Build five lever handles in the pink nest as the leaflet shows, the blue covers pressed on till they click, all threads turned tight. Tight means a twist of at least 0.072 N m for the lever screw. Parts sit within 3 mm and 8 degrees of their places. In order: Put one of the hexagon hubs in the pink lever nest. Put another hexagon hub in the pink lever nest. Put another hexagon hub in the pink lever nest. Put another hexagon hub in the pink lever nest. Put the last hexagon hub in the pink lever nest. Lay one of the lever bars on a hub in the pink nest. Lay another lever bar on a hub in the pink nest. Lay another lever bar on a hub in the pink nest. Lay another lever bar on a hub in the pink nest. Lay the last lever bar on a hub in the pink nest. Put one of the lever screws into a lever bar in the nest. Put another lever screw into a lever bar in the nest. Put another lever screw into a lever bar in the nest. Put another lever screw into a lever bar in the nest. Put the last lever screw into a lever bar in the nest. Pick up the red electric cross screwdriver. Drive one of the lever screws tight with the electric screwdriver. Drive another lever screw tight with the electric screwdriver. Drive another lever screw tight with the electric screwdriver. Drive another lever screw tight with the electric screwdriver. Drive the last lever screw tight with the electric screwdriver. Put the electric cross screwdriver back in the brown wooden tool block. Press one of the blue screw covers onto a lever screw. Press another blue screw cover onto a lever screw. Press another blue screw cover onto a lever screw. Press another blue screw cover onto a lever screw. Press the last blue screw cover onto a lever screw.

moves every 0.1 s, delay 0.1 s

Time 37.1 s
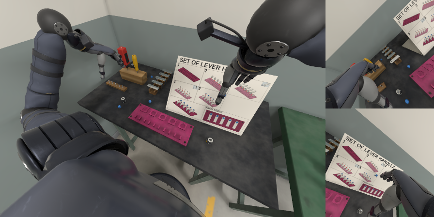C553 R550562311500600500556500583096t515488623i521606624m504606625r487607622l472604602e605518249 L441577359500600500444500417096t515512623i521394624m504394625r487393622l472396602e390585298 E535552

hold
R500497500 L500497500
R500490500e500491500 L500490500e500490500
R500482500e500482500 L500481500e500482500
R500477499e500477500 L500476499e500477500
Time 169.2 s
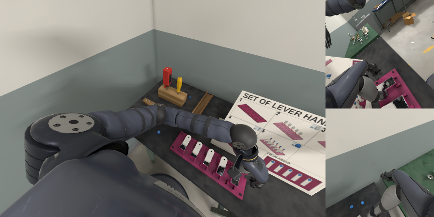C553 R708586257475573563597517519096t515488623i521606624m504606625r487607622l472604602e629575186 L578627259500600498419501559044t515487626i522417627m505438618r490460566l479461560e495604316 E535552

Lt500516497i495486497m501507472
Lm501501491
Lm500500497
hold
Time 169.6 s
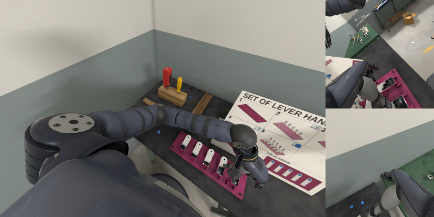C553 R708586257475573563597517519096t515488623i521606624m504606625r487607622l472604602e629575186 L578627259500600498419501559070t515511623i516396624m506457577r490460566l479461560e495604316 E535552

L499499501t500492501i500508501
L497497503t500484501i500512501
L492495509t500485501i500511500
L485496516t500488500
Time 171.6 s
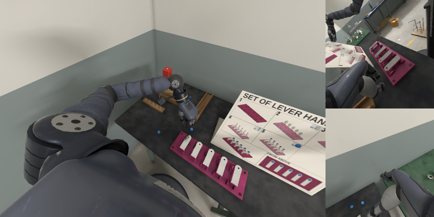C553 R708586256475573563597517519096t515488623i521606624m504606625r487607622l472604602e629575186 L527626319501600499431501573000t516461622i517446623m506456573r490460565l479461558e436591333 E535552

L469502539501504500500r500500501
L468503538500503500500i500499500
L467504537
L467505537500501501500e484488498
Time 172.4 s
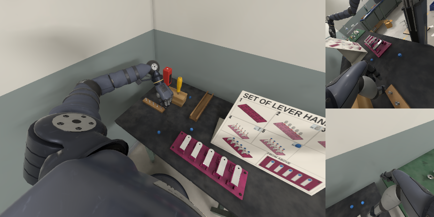C553 R708586256475573563597517519096t515488623i521606624m504606625r487607622l472604602e629575186 L499630351500600499436501577007t515469624i515438625m506456575r490460566l478461559e421583330 E535552

L483507518
L489505511
L495503506
hold
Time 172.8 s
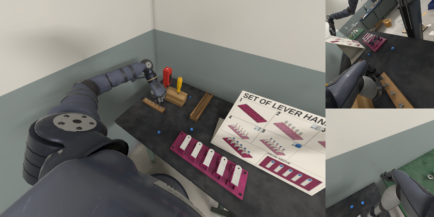C553 R708586256475573563597517519096t515488623i521606624m504606625r487607622l472604602e629575186 L491633359501600500436501577007t515469624i515438625m506456575r490460566l478461559e419582330 E535552

hold
L500500500
hold
L500503499
L501508496
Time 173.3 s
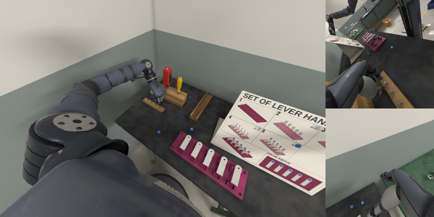C553 R708586256475573563597517519096t515488623i521606624m504606625r487607622l472604602e629575186 L491634360500600500436500577007t515469624i515438625m506456575r490460566l478461559e419582330 E535552

L501511495
L500511497
L500507499
L500503500
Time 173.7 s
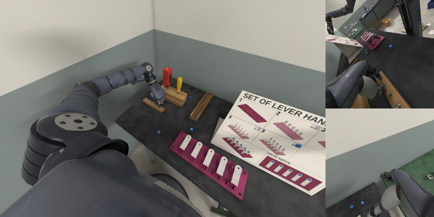C553 R708586256475573563597517519096t515488623i521606624m504606625r487607622l472604602e629575186 L491638358500600500436500577007t515469624i515438625m506456575r490460566l478461559e419584329 E535552

hold
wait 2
Lt500496500i500505500
hold
Lt500496500i500505500
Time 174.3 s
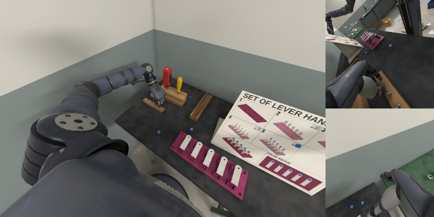C553 R708586256475573563597517519096t515488623i521606624m504606625r487607622l472604602e629575186 L491638358500600500436500577004t515468624i515440626m506456575r490460566l478461559e419584329 E535552

Lt500496500i501506500
Lt500496500i501505500
Lt500499500i500502500
Li500502499m500500499r500500499
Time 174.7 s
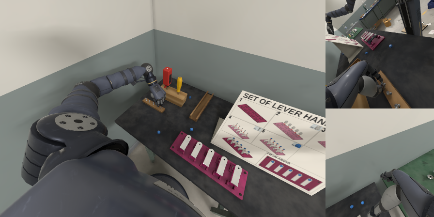C553 R708586257475573563597517519096t515488623i521606624m504606625r487607622l472604602e629575186 L491638358500600500436500577000t515465625i516444626m506456575r490460566l478461559e419584329 E535552

Lm500500498r500499498l501500499
hold
Lm500500498l500500498
hold
hold
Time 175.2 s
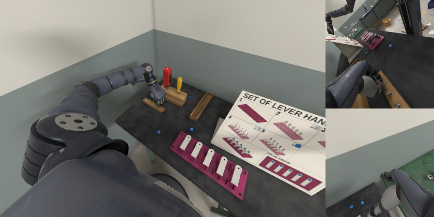C553 R708586256475573563597517519096t515488623i521606624m504606625r487607622l472604602e629575186 L491638358500600500436500577000t515466625i516444626m506456572r490459564l479461558e419584329 E535552

L500494500
L501487499500501500500
L506478493500502500500
L512473484500504501500
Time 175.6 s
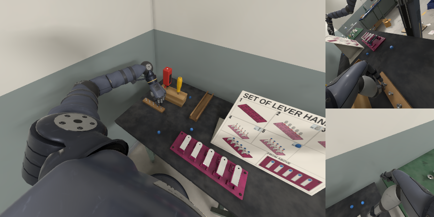C553 R708586256475573563597517519096t515488623i521606624m504606625r487607622l472604602e629575186 L491635358500600500437500577000t515466625i516444626m506456572r490459564l478461557e419583329 E535552

L523476470500505502500
L532483458501506502500e511500506
L537490451501505502500
L537494449501503502500
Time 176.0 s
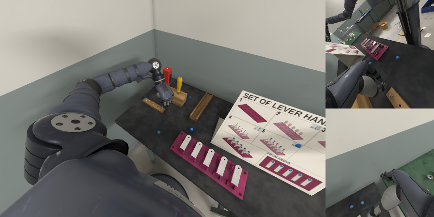C553 R708586257475573563597517519096t515488623i521606624m504606625r487607622l472604602e629574186 L502625344498600502443497582000t515466625i516444626m506456572r490459564l478461557e422582331 E535552

L538497449
L537498450501501501500
L537498450501502501500
L537498450500502501500
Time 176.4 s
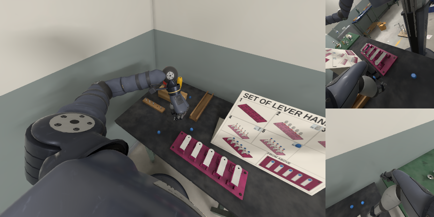C553 R708585256475573563597517519096t515488623i521606624m504606625r487607622l472604602e629574186 L519624322495600504445494583000t515466625i516444626m506456572r490459564l478461557e432587334 E535552

L534500455500501501500
L528503462500501500500
L519504474500501500500
L511504484
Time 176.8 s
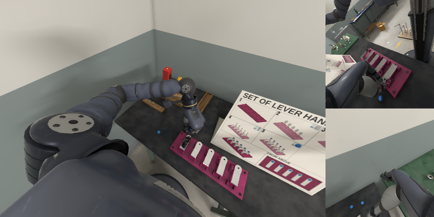C553 R708586257475573563597517519096t515488623i521606624m504606625r487607622l472604602e629574186 L532625304494600504447493585000t515466625i516444626m506456572r490459564l478461557e448593335 E535552

L504503493
hold
hold
hold
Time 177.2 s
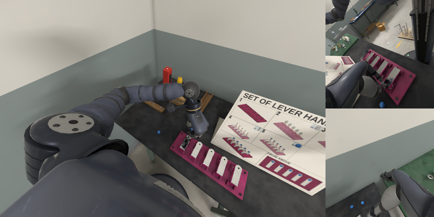C553 R708586256475573563597517519096t515488623i521606624m504606625r487607622l472604602e629574186 L534626302494600504447493585000t515466625i516444626m506456572r490459564l478461557e452595334 E535552

L500500500497500497500
L500501501495500495500e490501498
L499502501496500497500
L499503500
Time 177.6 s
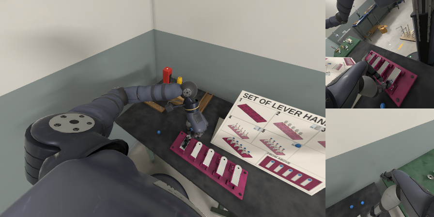C553 R708586256475573563597517519096t515488623i521606624m504606625r487607622l472604602e629575186 L534626302498600500447499585000t515466625i516444626m506456572r490459564l478461557e450595334 E535552

L500504500
L500504500
L500505500
L499506500
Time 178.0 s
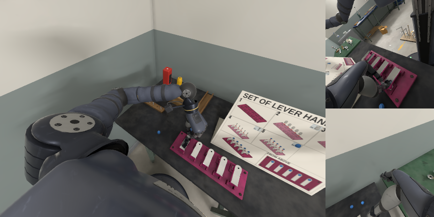C553 R708586257475573563597517519096t515488623i521606624m504606625r487607622l472604602e629575186 L534628302498600499447500585000t515466625i516444626m506456572r490459564l478461557e449596333 E535552

L500506500
L500506500
L500506500
L500506500
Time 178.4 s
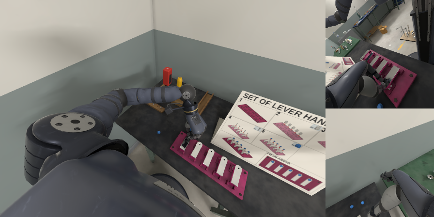C553 R708586256475573563597517519096t515488623i521606624m504606625r487607622l472604602e629575186 L534630301498600499447500585000t515466625i516444626m506456572r490459564l478461557e449597333 E535552

hold
hold
hold
Li500501500
L500499500t499500500i500501500
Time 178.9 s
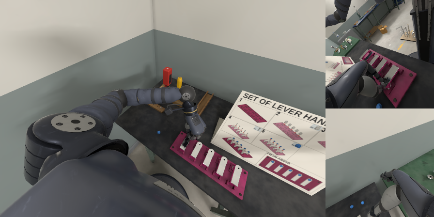C553 R708586256475573563597517519096t515488623i521606624m504606625r487607622l472604602e629575186 L534632302498600499447500585000t515466625i516444626m506456572r490459564l478461557e448597332 E535552

L500498500t500502500i500499500
L499497500t500503500i500497500
L499493501t500504500i499495500
L497489504i499493500m500500501l500500501
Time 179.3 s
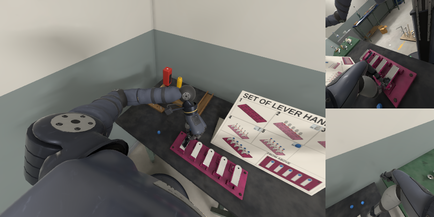C553 R708586256475573563597517519096t515488623i521606624m504606625r487607622l472604602e629575186 L534631302498600499447500585002t515467625i516443626m506456572r490459564l478461557e448597332 E535552

L488489517500499499500t500501500i499495500r500500501
L477493533m500500502l500500502
L468498545500497500500i500499500r500501501
L465502551500496500500
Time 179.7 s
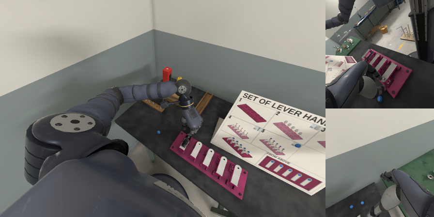C553 R708586257475573563597517519096t515488623i521606624m504606625r487607622l472604602e629575186 L529627309499600499446500584008t514470625i515437626m506456573r490459565l478461559e442594334 E535552

L464503553500496500500r500500501
L464503553501495500500
L464503553501495499500l501500500
L464504552501496499500
